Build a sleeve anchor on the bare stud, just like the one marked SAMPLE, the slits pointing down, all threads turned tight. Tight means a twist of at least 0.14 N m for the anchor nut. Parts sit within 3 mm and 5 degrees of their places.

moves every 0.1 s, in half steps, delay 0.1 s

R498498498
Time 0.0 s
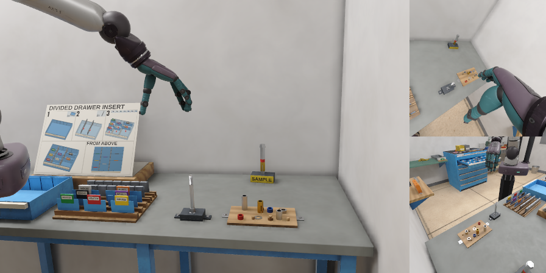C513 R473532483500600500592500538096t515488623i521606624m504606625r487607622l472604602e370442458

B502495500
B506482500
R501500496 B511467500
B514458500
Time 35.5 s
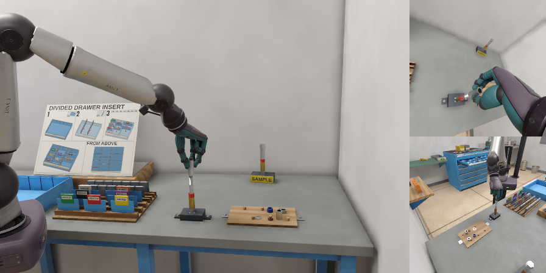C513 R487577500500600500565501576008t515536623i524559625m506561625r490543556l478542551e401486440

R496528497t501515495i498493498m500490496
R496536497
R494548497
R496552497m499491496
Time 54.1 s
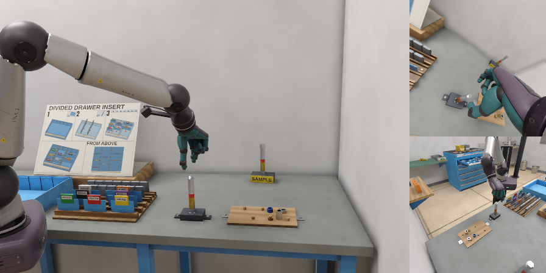C513 R487576501500600500531500595051t518507622i518592625m505555608r490540566l478539559e411491431

Rt498491499i504504499m501527502
Rm501512499
Ri501501500
hold
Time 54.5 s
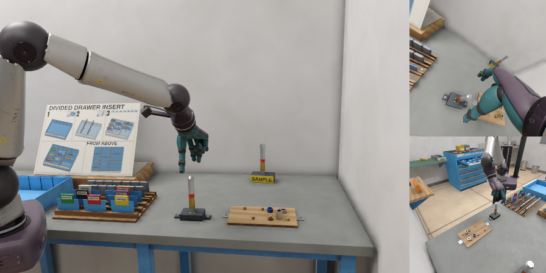C513 R487576501500600500531500595096t516488623i523605624m506602625r490540566l478539559e411491431

Rt500504501i500497501m500496500
R509498497500506498500t500517501i500484501m500487500
R521498497500516498500i500485501m500487500
R543504497500524498500t500513500i500488500m500487500
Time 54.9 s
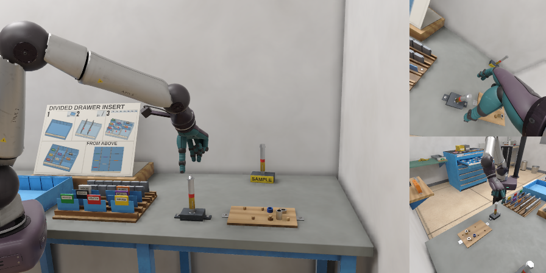C513 R487576501500600500532500595092t515493624i523601625m506601625r490540566l478539559e411491432

R565512498500528500500t500512500i500488500m500487500
R588524496500528500500t500515500i500488500m500488500
R604532496500528500500t500516500i500488500m500488500
R612538496500528500500t500512500i500488500m500488500
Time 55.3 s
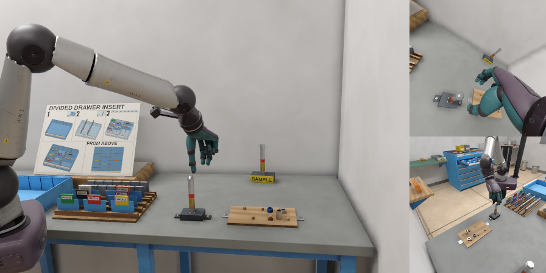C513 R496578501500600500545500589056t515512624i523583625m506584625r490540566l478539559e416493434

R614540496500528500500t500508500i500489500m500488500
R616542494500528498500t500503500i500497500m500498500
R616544494500528498500t500498500i500498500m500499500
R614546494500530498500t500505499i500496499m500497499
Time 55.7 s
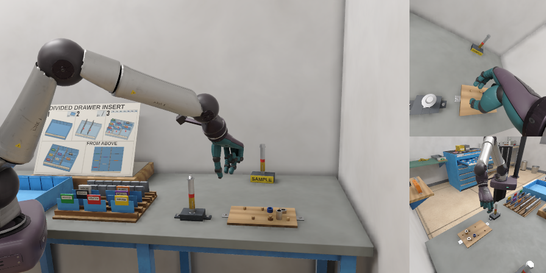C513 R515585500499600500558500581032t515524624i523570625m506571625r490540566l478539559e428501439

R614546496500530498500t502521494i499487497m499488497r500500498l501500498
R612548496500528498500t500501500i500499500m500499500r499500500l500500501
R612550498500528498500t501511497i499494499m500495499r500500499l500500499
R604550496500528498500t499489503i501506502m500503502r500500501l500500501
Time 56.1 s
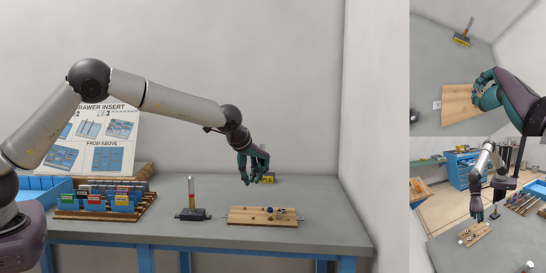C513 R534592499500600501571500571013t516536622i523563624m506565623r490540565l479539558e439512445

R596548497498528498500t499493502
R578542496500528498500i501505501
R559536497500528498500
R539528498500526498500t500499500
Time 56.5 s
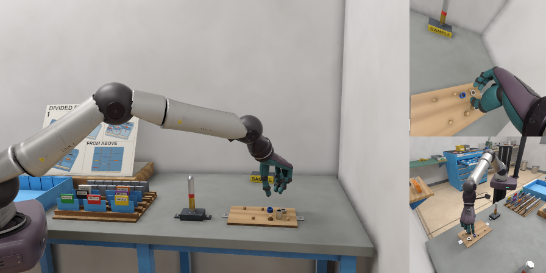C513 R550600499500600500581500559026t515526624i524568626m506568625r490540566l479539559e449525453

R525520498500520498500
R512512500
R504508499500506500500
R500502500500504500500
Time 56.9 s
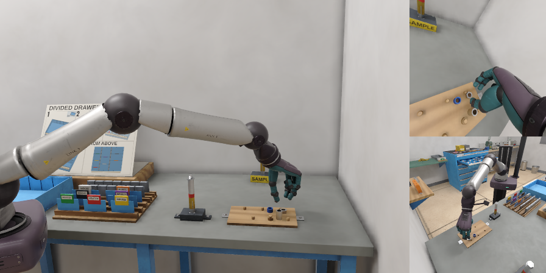C513 R556605499500600501587499549028t515525624i524568625m506568625r490540566l479539559e451531457

hold
hold
hold
hold
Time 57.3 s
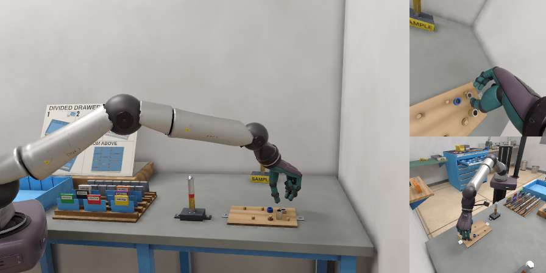C513 R556605499500600500588500547028t515525624i524568625m506568625r490540566l479539559e451531458

R496508497
R496518497
R496526497
R498528498
R498530498
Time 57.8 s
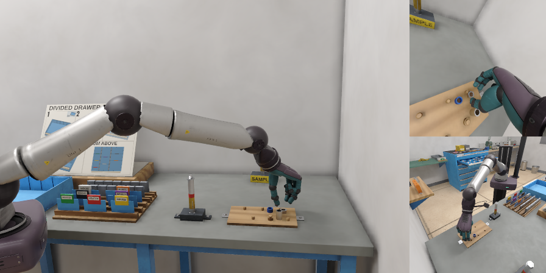C513 R556608499500600500588500547028t515525624i524568625m506568625r490540566l479539559e451532457

R498530498
R498526500
R498520500t500505500i500495500m500495500
R498514500
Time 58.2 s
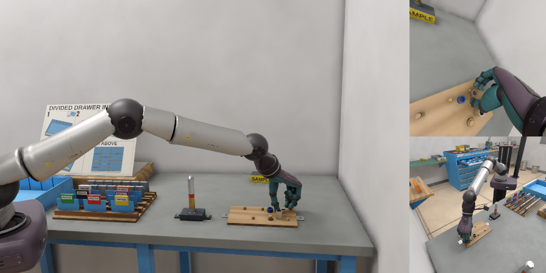C513 R556613499500600500588500547028t515525624i524568625m506568625r490540566l479539559e452534457

Rt500505500i500495500m500495500
Rt500505500i500495500m500496500
Rt500504499i500498499m500498499
Rt502517495i499492498m500492497r500500498l500500499
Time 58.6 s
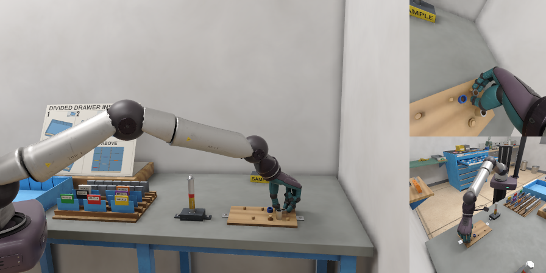C513 R556614499500600500588500547016t515530625i524562626m506562625r490540566l479539559e452535457

Rt503530487i497486494m500486493r500500497l500500497
Rt504535483i497482493m499484492l501500497
Rt504532485i497483493m499485493r500500497
Rt504528488i498484494m499486494r500500497l501501498
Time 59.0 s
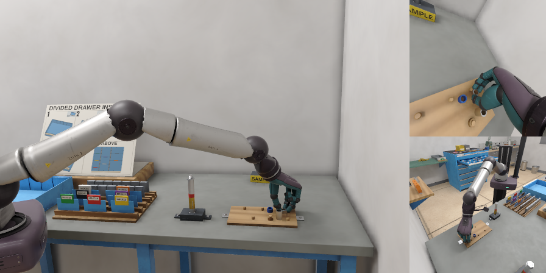C513 R556614499500600500588500547010t514535623i524561625m506560624r490540563l479539557e452535457

Rt504519493i498488496m500491496l501501498
R496500499t504517494i498490497m500492497r500500497l500500498
Rt503514495i498492497m500494497l500500498
Ri498491497r500501497l500500498
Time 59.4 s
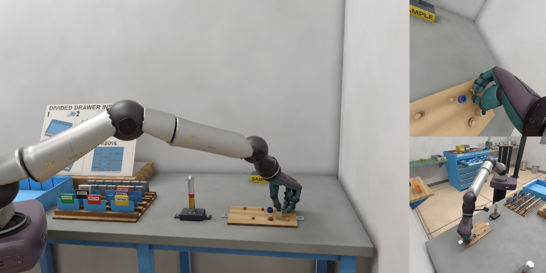C513 R556614499500600500588499547011t514534624i524561625m505559625r490540560l479540554e452535457

Rl500501498
R498496500500494500500t503517495i498489497m500493497l500501498
R498490500498484500500t503520493i497488496m500491496r499501498
R494478499500472500500t504522491i497487495m500490495l500501499
R488466500500458500500t503515495i498490497m500494498
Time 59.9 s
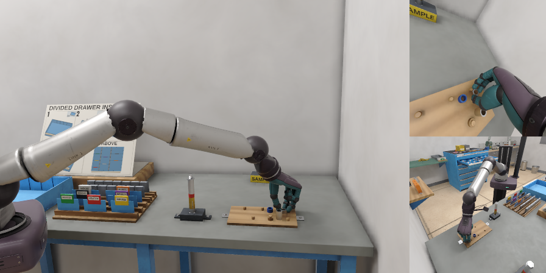C513 R556614499500600500587500550011t514534624i524561625m505559624r490541557l478541551e453535457

R472452499500446500500t503513496i499491497r500502499
R447444502500436500500m500495498
R423438498500432500500t502513496
R403436499500430500500
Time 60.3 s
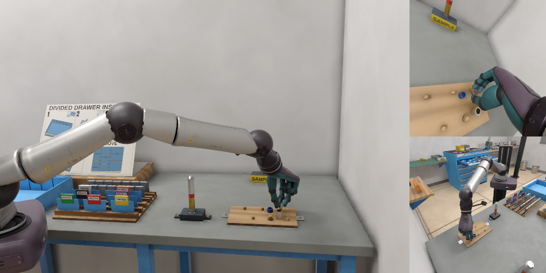C513 R552608499500600500571500571012t515533624i524561625m505559625r490543556l478542551e453535450

R391438501500430500500t502515495i498490497m500494498
R384438502500428500500
R380442501500428502500
R380442501500428502500
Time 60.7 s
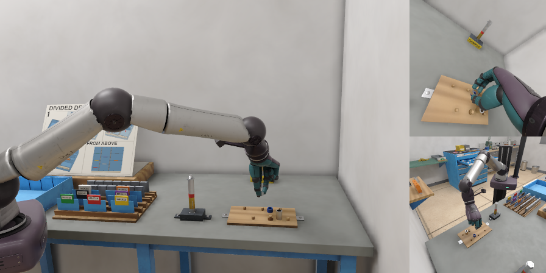C513 R536598499501600500538500592011t515533624i524561625m505559625r490543556l478542551e449525441

R378444501500430502500t501514496i498491497m501495498
R378444501502430502500t501513496m501496498
R378446501500430502500t501512496i499492497
R378448501500430502500t501511496m500496498
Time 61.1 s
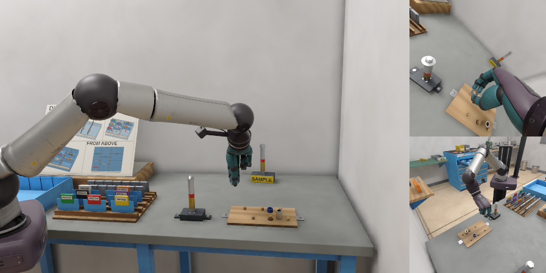C513 R517589500501600500499500600012t515533624i523561625m506559625r490543556l478542551e443517434

R382450501500430502500
R391454501500434502500t502513496
R407462499500440502500t502518494i498490496m499494497
R425470498500452502500t503521493i498489496m499492496
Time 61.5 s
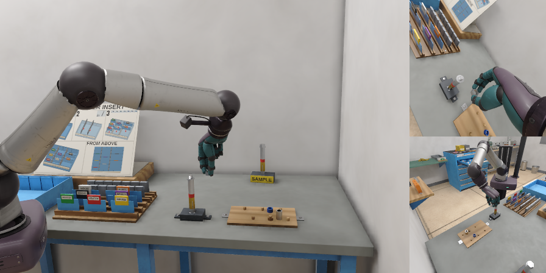C513 R498581500501600500461500592012t515533624i524560625m506559625r490543556l478542551e438511432

R445478499498464502500
R464486498498476502500t503518494m500493497
R476492500500486502500t502514496i498491497m500495498
R486496498500492502500t502513496
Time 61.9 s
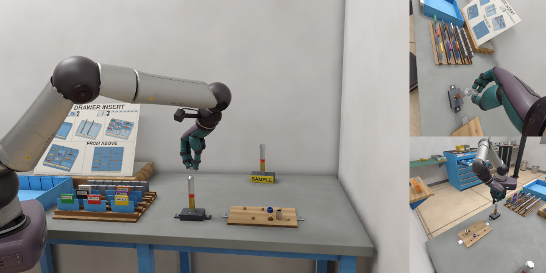C513 R488577500501600500441500581011t515534624i525561625m506559624r490543556l478542551e436509432

R492496499t502513496
Rt502512496i498492497m500496498
Rm500496499
Ri498492498
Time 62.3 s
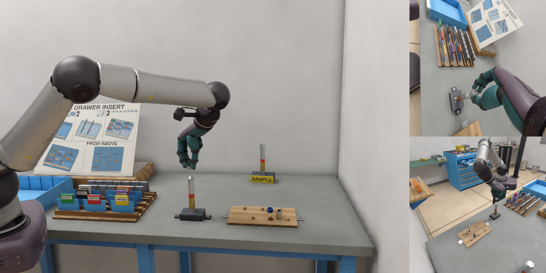C513 R487577500500600500438500578012t515533624i524561625m506559624r490543556l478542551e436509432

hold
Rt502513496i498491497
Rt502512497
hold
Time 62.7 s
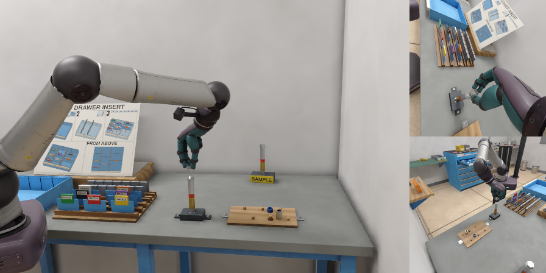C513 R487577500500600500438500578012t515533624i524561625m506559625r490543556l478542551e436509432

Rt502511497i499492497m500496498
Rt502511497i499493498m500497499
R498500500t502509497i499494498m500498499
R498506498
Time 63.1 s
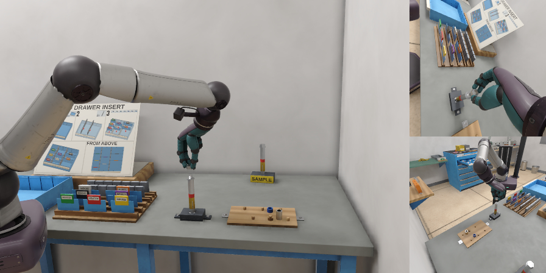C513 R487577500500600500438500578012t515533624i524560625m506559625r490543556l478542551e436509432

R500512498t501508498
R500518498t501509498
R500520498t501511497i498492498m500497499
R498520500
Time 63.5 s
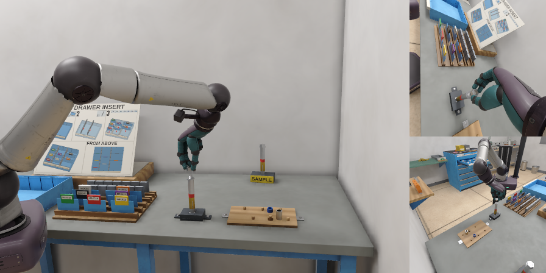C513 R487578500500600500438500578012t515532624i524561625m506559625r490543556l478542551e436509432

R498518500i499493498
R498516500t501510497
R498512498t501508498i499494498m500498499
R498508498
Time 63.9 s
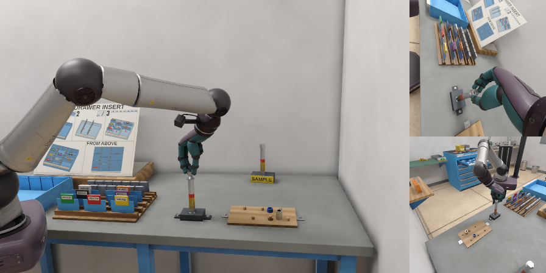C513 R487581500500600500438500578012t515533624i524561625m506559625r490543556l478542551e437510432

R498504498t502507498
R498502500i499495498
Rm500499499
hold
Rt502510497i499493498m500497499
Rt502514495i498491497m500495498
